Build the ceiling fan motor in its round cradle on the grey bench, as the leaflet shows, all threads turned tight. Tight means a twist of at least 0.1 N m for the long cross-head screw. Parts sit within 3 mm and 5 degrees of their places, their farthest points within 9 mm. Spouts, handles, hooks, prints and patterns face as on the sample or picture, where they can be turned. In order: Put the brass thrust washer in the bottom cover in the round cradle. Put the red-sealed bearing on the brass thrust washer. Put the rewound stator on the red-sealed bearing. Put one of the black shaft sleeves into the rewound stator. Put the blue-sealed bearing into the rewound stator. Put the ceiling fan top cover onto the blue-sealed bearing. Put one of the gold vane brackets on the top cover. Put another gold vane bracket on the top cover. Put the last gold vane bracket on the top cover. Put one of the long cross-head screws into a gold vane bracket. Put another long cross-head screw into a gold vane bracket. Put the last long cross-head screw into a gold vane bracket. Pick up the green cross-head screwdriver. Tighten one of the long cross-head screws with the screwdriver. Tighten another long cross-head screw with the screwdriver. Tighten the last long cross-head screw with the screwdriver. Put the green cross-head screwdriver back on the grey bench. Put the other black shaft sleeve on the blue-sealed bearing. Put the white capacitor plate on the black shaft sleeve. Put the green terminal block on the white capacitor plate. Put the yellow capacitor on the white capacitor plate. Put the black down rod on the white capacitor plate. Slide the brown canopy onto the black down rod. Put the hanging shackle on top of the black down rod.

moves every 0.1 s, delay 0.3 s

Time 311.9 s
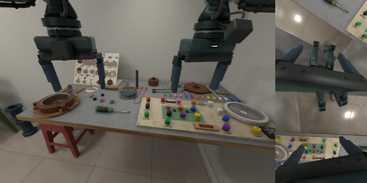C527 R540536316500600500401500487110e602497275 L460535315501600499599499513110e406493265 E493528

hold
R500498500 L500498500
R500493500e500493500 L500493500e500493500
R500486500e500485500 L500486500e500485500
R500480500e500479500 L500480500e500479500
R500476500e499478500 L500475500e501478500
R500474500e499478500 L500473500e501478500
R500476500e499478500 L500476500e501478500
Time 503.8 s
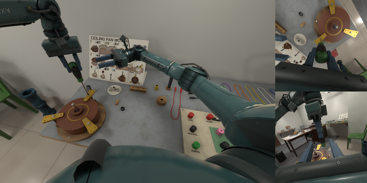C545 R453566357410499456456500590049e552564325 L430569345500600499404500472032e405511275 E482546

L500503502500563499500
L500503502500563500500
L501503501500563500500
L501503501500563499500
L501503501500563499500e497505499
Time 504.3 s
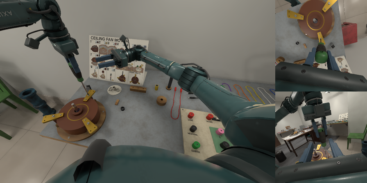C545 R453566357410499456456500590049e552564325 L430569346500600499433500575032e404515277 E482546

L501503501500562499500
L501503500500563500500
L501503500500563500500
L501503500500563499500
L500502500500563499500
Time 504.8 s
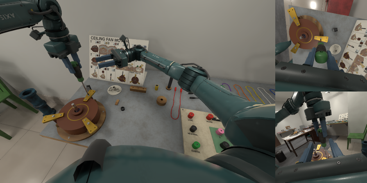C545 R453566357410499456456500590049e552564325 L431569346500600499538501593032e404518277 E482546

L501501500500559499500
L501501500500538500500
hold
L500501500501503499500
hold
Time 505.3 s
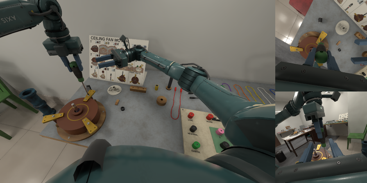C545 R453566357410499456456500590049e552564325 L431569346500600499600500508032e403521278 E482546

hold
L500499501500475499500e501495499
L500497502500450499500
L500497502501439500500
L500498501501439500500
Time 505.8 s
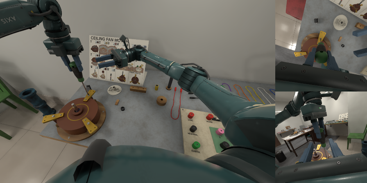C545 R453566357410499456456500590049e552564325 L431569346500600499600500495032e402521278 E482546

L499500500500439500500
L498500500500439499500
L499500500500438500500e502492498
L499499500500438500500
L499499500500438500500
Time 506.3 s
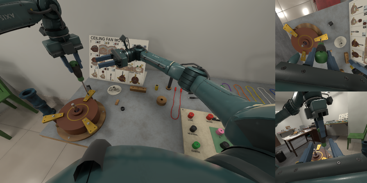C545 R453566357410499456456500590049e552564325 L431569346500600499557501582032e403519277 E482546

L498500499501438500500
L499500499501438500500
L500500499500439500500
L500500499500439500500e503491498
L500500499500438500500
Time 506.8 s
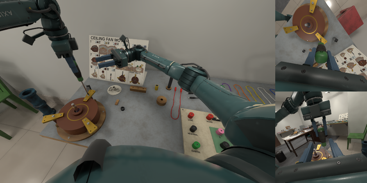C545 R453566357410499456456500590049e552564325 L430569346500600500451500587032e404515276 E482546

L500499499500438499500
L500499499500439499500
L500500499500438500500
L501500498500438500500e505489498
L501500499500438500500
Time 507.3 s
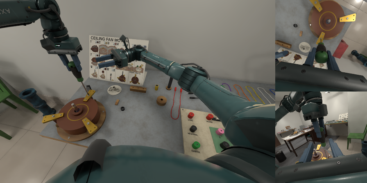C545 R453566357410499456456500590049e552564325 L430569346500600499400500494032e405512276 E482546

L501500500500438500500
L502500500500438500500
L501501500500439500500
L501502500500438500500
L501503501500446500500
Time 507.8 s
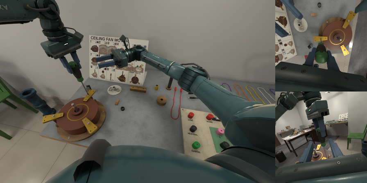C545 R453566357410499456456500590049e552564325 L431569345500600500462500407032e407507274 E482546

L500502501500488500500e503497500
L499503500500533500500
L499503500500557500500
L499503500500562500500
L498503500500563500500
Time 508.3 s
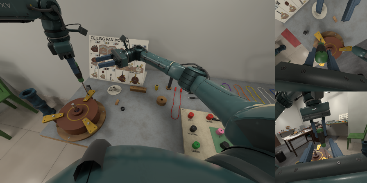C545 R453566357410499456456500590049e552564325 L431569345500600499543500410032e410504274 E482546

L498503500500563500500
L498503501500563500500
L499503501500563500500e496508501
L499503501500563500500
L499503501500563500500
